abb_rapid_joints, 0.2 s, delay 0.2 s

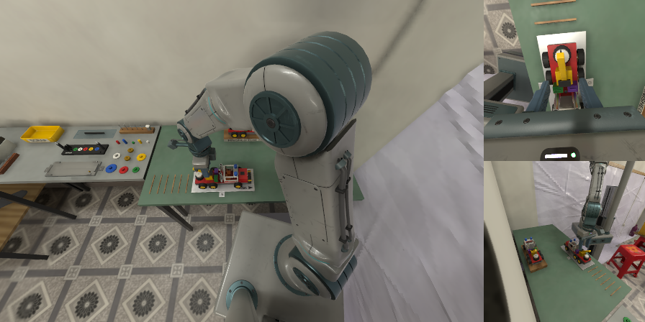R joints -58 22 4 115 -2 43 -45, 271 404 111, 0 0 -100, 95 31 0, 48. Torso joints 457. Base. Camera -9 187 675, 52 14 -84, 28 -96 1
MoveAbsJ [-58.4,21.9,3.8,114.8,-1.6,42.8,-44.9], vmax, fine, tool0;
g_MoveTo 48.4;
Set_torso [457.2];
Set_base [0.0,0.0,0.0];

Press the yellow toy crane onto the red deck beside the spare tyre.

MoveAbsJ [-57.6,15.3,4.7,110.1,-1.2,54.3,-45.3], vmax, fine, tool0;
g_MoveTo 70.4;
